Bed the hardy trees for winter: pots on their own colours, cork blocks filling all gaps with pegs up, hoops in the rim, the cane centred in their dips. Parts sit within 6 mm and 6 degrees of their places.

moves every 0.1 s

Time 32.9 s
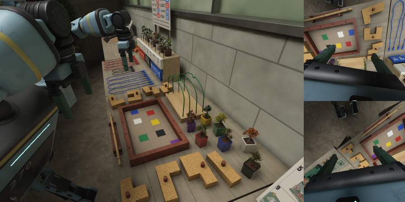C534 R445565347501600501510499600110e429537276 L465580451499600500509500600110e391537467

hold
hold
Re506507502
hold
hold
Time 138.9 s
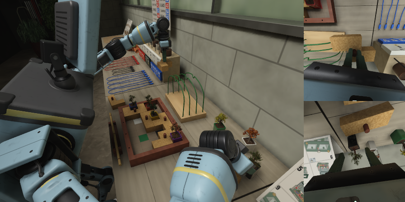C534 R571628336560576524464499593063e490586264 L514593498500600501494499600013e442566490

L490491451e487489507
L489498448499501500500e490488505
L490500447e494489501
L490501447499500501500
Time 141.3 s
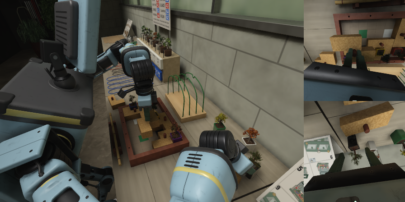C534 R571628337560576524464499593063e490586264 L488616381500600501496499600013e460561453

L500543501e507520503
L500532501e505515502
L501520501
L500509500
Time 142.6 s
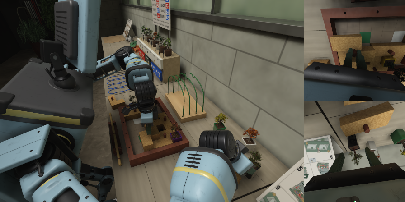C534 R571628336560576524464499593063e490586264 L488633382499600501496499600013e463569454

L500505500
L500506500
L500506500
L500506500
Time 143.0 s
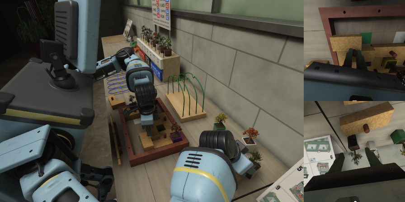C534 R571628336560576524464499593063e490586264 L488636382499600501496499600013e463570454

L500505500
L500505500
L500505500
L499506500
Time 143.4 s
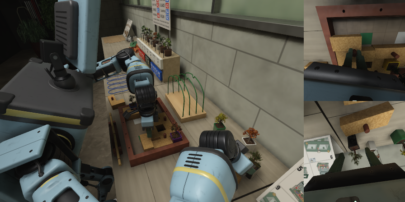C534 R571628336560576524464499593063e490586264 L488638382499600501496499600013e464572454

L499506500
L500505500
L500505500
L500505500
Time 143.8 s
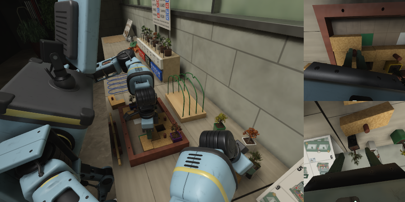C534 R571628336560576524464499593063e490586264 L488640382499600501496499600013e464573454

L500504500
hold
L500500500500500500510
hold
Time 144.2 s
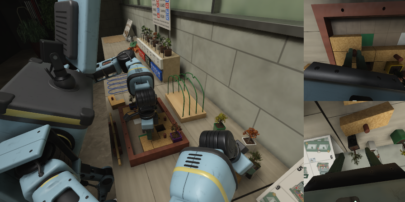C534 R571628336560576524464499593063e490586264 L488641382499600501496499600020e464574454

hold
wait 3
R501501500 L500499500
R503504500500499500500 L500493500
R506508501 L500486501500501500500
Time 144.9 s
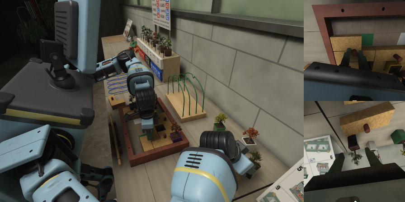C534 R572629336560576524463499593063e490586264 L487640382499600501496499600023e464573454

R510512502500498500500 L499475504500506500500
R513515504 L497465509500513500500
R513515504 L494458517500523500500
R511514504 L492457523500530500500e486482523
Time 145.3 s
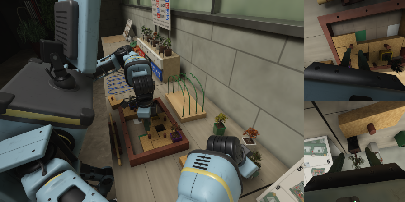C534 R577635338560576526462499592063e493588267 L486626386499600501516499599023e461568459

R510513504 L490461529500534500500
R509513505 L489467532500535500500
R508511504 L488477538500534500500
R507508503 L486485543500534500500
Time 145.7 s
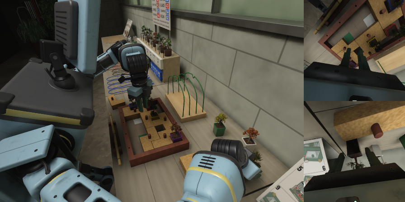C534 R581640339560576525462499592063e495590271 L482612400500600501562499578023e454564472

R504505502 L485493547500534500500e476509542
R501502501500500500460 L484498550500535500500e472510542
R500500500500500500460 L483501551501535500500
R500500500500500500460 L483501550501534500500
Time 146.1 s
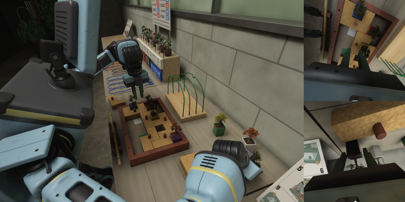C534 R582642340560576526462499592044e496591272 L476610421501600500593499537023e443569490

R500500500500500500460 L483500551501534500500
R500500500500500500490 L483500551500534500500e460512533
R500500500500500500490 L483500551500535500500e453504531
R500500500500500500490 L484500550501535500500e455506526
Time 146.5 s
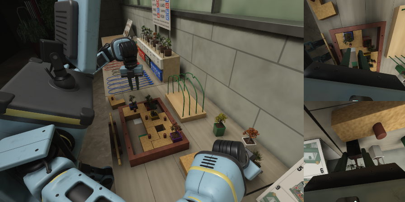C534 R582642340560576526462499592042e496591272 L470610441501600500600499493023e425575506

L484500551501535500500e456513523
L484500551500534500500e457515519
L483501551500534500500e456514516
L483500550501534500500
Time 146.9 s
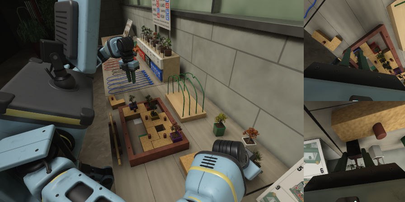C534 R582642340560576526461499592042e496591272 L463610463501600499583499444023e406581515

L484500548501533500500
L486500542501530500500
L490500531501522500500
L494500519501513500500
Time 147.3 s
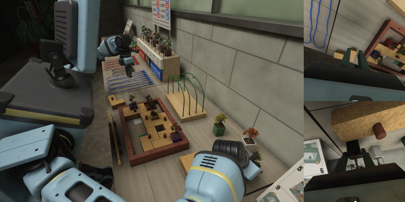C534 R582642340560576526462499592042e496591272 L457610483500600499550499413023e393585518

L497500509500506500500
hold
hold
hold
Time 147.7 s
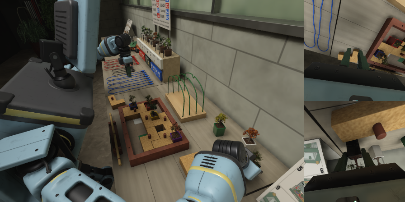C534 R582642340560576526461499592042e496591272 L456610486500600499542499409023e391585518

hold
R500494500
R499487500
R495478503
R490473507
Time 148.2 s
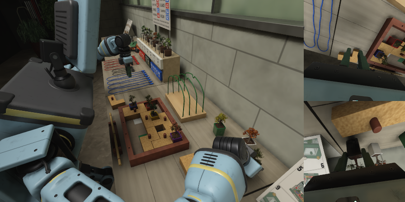C534 R582638340560576526462499592042e495589271 L456610486500600499542499409023e391585518

R484465511
R478459515500501500500
R476456516e497480500
R475457517e499480503
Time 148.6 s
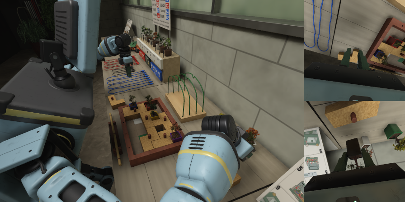C534 R574622345560576525462499593042e494582271 L456610486500600499542499409023e391585518

R475457517500501500500e500480506
R476457517e500480507
R473460518500501500500e500481508
R469464520e500479510
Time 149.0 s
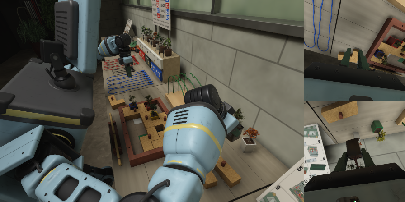C534 R562602354560576524464499593042e494574273 L456610486500600499542499409023e391585518

R465472523500501500500e501481512
R461481526500501500500
R459491527500502500500
R458496528
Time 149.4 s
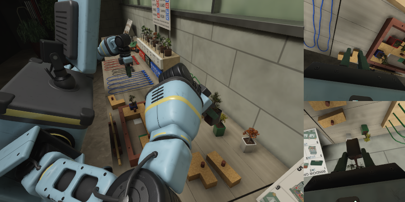C534 R547594363561576523465499594042e495567279 L456610486500600499542499409023e391585518

R456498529500501500500
R456500528500501500500
R457500528500502500500e503482529
R457501528
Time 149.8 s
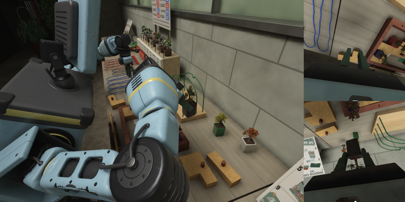C534 R529593376561576522467499594042e497561290 L456610486500600499542499409023e391585518

R457506528500501500500
R460514526500501500500
R466526522
R472537518500501501500
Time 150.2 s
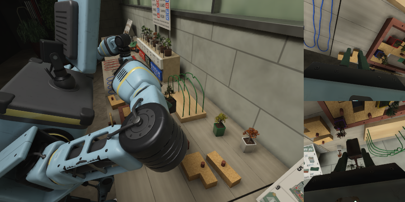C534 R510600390562576521469499595042e499557305 L456610486500600499542499409023e391585518

R479544513e507512528
R484547510e507516525
R486545508500500500500e507519524
R488540507e506517521
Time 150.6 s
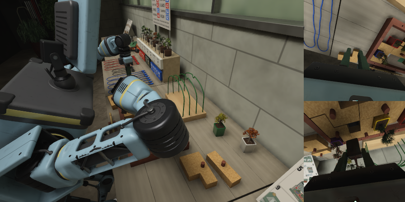C534 R502619395562576520470499596042e503564317 L456610486500600499542499409023e391585518

R491528505
R494517503
R497508501
hold
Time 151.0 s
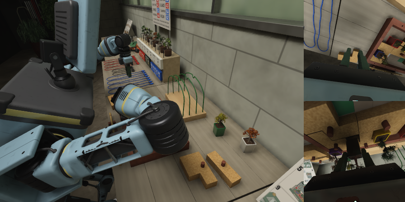C534 R499628396562576520470499596042e504568322 L456610486500600499542499409023e391585518

hold
hold
R500501501500501499500
R500503502500503499500
R500505502
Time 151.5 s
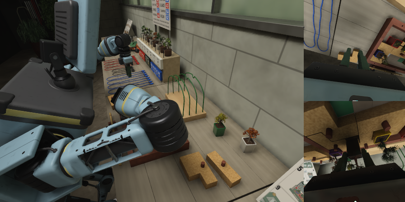C534 R499629397563576518473499596042e504568323 L456610486500600499542499409023e391585518

R500505500500501499500
R500505499
R500505500
R500505500
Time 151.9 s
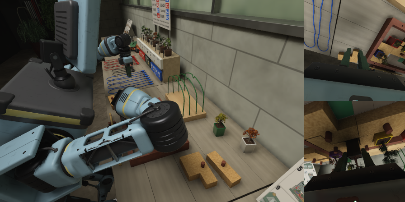C534 R499632397563575518473500596042e504570325 L456610486500600499542499409023e391585518

R500505500
R499504500
R499504500
R500505500
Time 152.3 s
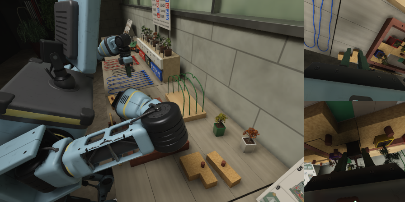C534 R499633397563575518473500596042e505571325 L456610486500600499542499409023e391585518

R500505500
R500505500
R500505500
R500505500
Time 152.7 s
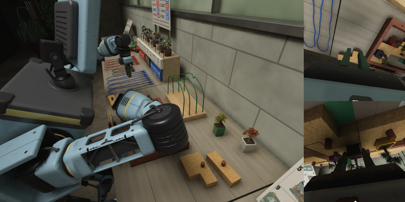C534 R499636397563575518473500596042e505572326 L456610486500600499542499409023e391585518

R500504500
R500504500
R500505500
R500505500
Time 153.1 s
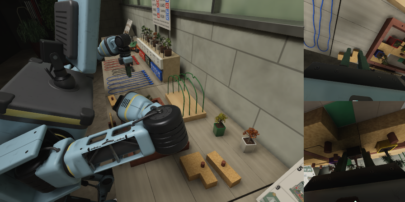C534 R499638397563575518473500596042e505574326 L456610486500600499542499409023e391585518

R500504500
hold
R499500500501500500510
R499501500500500500508
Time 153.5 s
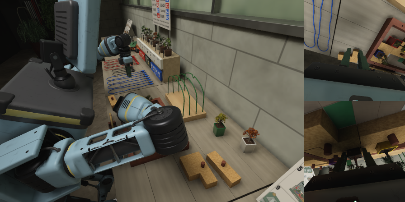C534 R499639397563575519473499596052e505574326 L456610486500600499542499409023e391585518

hold
hold
hold
hold
R497495499
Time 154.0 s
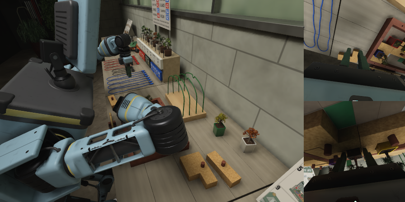C534 R499639397563575518473500596050e505575327 L456610486500600499542499409023e391585518

R492490497
R486483496
R482476495
R485465495499501503500
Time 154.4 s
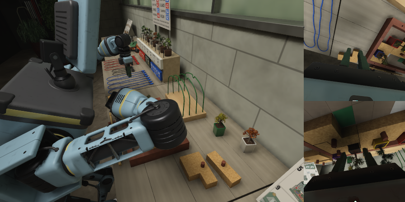C534 R493630395563576518473500596050e504570327 L456610486500600499542499409023e391585518

R491458494498503507500
R504458488497505511500
R516463481496506513483
R528476473496505514500
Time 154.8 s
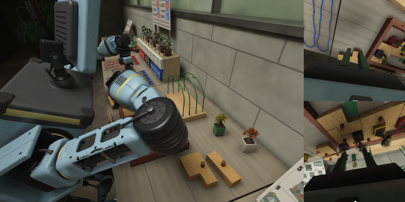C534 R494615390553584512479500598048e502562317 L456610486500600499542499409023e391585518

R534490468497505513500e501507451
R537498466498505512500e499511453
R537500465498504511500e497513457
R537502466498504511500e496513463
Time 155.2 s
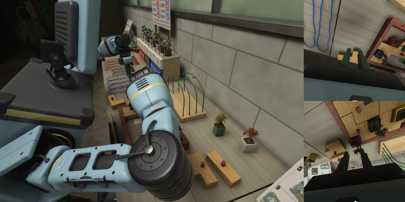C534 R511612373534594505486499599033e502567296 L456610486500600499542499409023e391586518

R537503466498505510500
R537507466498505510500
R536512467498504511500
R535517468499504512500
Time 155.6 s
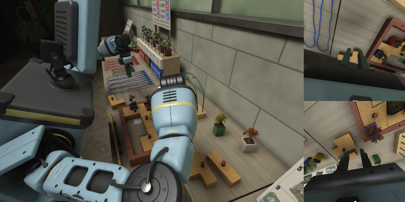C534 R527616358518598502493499600033e500573285 L456610486500600499542499409023e391585518

R533522469499505511500
R529524472499504510500
R524523477499503509500
R517517484499503506500
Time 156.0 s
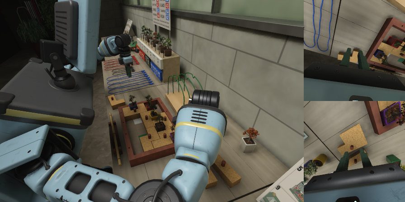C534 R539626347503600500499500600033e499580280 L456610486500600499542499409023e391585518

R511511490499502503500
R505505496
R501501499500500500500
hold
R500500500
R500501500
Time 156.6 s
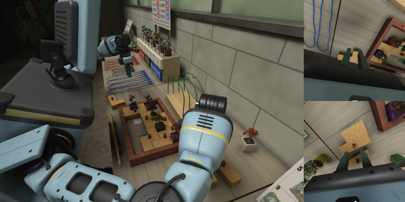C534 R540628345501600500499500600033e499582280 L456610486500600499542499409023e391585518

R500505500
R500511499e499500499
R500519498
R500523499
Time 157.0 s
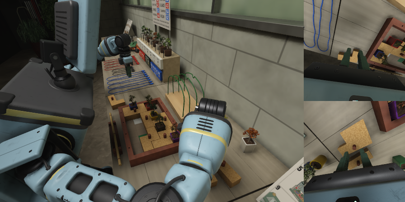C534 R540632345501600500499500600033e499583279 L456610486500600499542499409023e391585518

R500524499
R500520500
R500515500501500500500
R499512500
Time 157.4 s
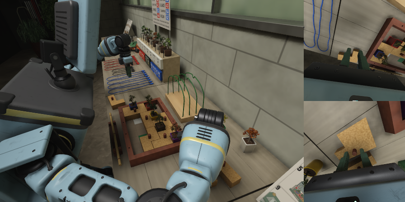C534 R541641344501600500499500600033e499587279 L456610486500600499542499409023e391585518

hold
R500502500
hold
R500500500500500500466
hold
